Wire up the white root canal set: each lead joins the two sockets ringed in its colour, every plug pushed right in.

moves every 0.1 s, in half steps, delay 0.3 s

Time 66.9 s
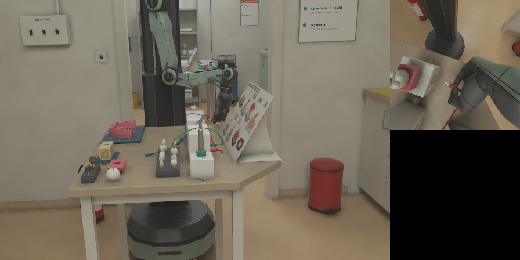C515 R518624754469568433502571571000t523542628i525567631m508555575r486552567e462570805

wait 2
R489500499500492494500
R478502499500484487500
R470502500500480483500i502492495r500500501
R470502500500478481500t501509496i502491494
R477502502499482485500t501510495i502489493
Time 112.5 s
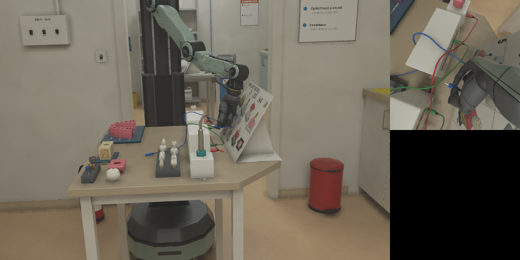C515 R520612674469577444499559581000t523542629i526566631m508554575r486551568e493532747

R487540536506492487500
R485534537507492489500
R485526535505494490500
R484516527
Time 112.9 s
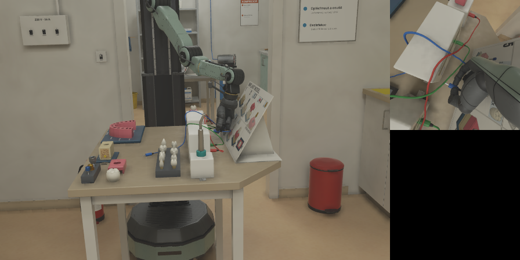C515 R519620679476581446500556583000t523542629i526566631m508554575r486551568e489538751

R482510517501498497500
R486506507502500499500
R487502500
R487500498
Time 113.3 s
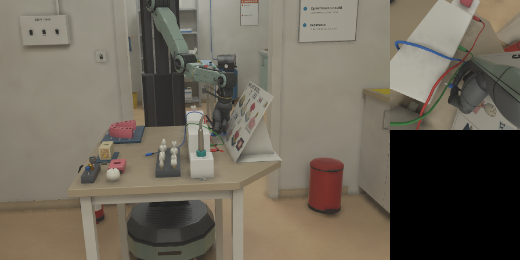C515 R516625686483583447500554584000t523542629i526566631m508554575r486551568e482548759

R485500499
R487500500
hold
hold
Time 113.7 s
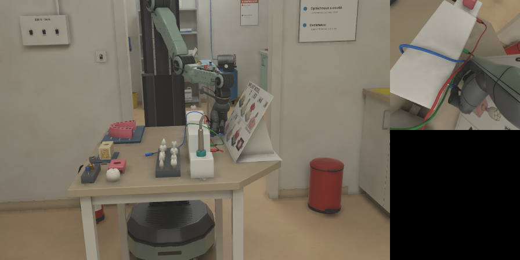C515 R513625686484584448500553585000t523542628i526566631m508554575r486551568e480550760

hold
R490498497501502496500t503522487i503478485
R484496497499502492500t503523486i503477484
R478496497500502494500t503524486i504477484
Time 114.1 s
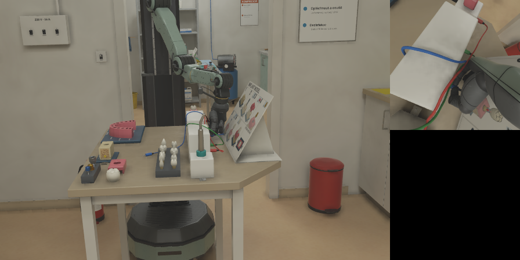C515 R512625687483584448500553585000t523542629i526566631m508554575r486551568e480550761

R478498497500504494500
R478498497501506496500
R477500495501506496500
R478500497501498496500i506475482
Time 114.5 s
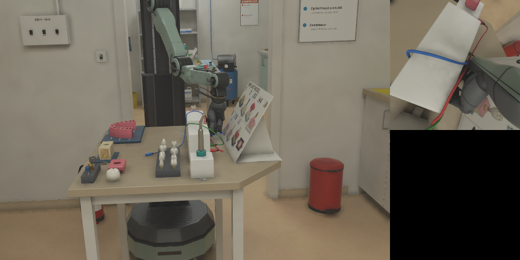C515 R511625686487584448504553585000t521543629i525567632m508554575r486551568e477552762

R477498500499492498500
R480500498500494506500
R480502498501500515500
R482502498499502511500
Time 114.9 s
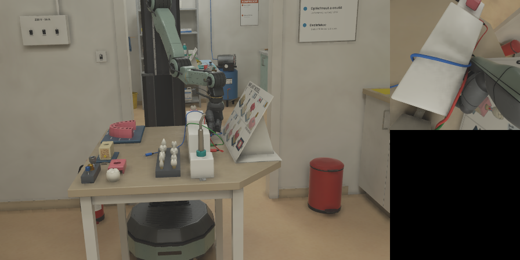C515 R509625686489585448506552585000t519544628i524567632m508554575r486551568e475553763

R482500498499500504500
R482500498
hold
R484500497i506475482
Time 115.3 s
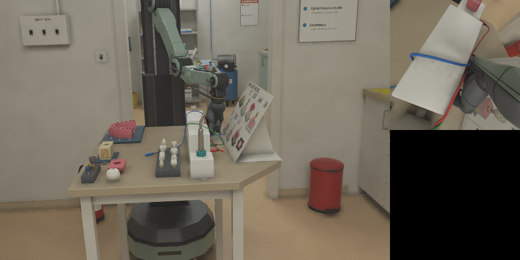C515 R509625686484584448503553585000t519544628i524567632m508554575r486551568e477552762

R491500499t505516492i504483488m500499503r501499502
R500500500t504501498i501500495m500499507r501497507
R503500501t503490500i499513498m500499512r500499509
R503498501501498502500t502487501i498515499m499500511r500500508
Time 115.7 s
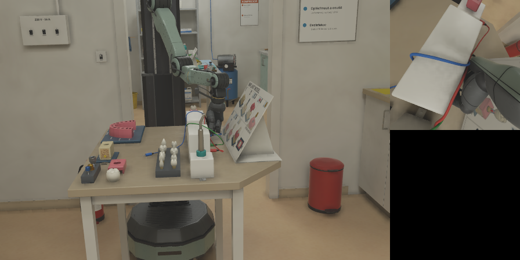C515 R509625686484584448502553585000t519544628i524567632m508554575r486551568e477552762

R505498502501496502500t501487502i498515500r500499506
R509498501t500495501i498509500r500499503
R516486503i499505500m500500501
R522470503498504501500t500501499
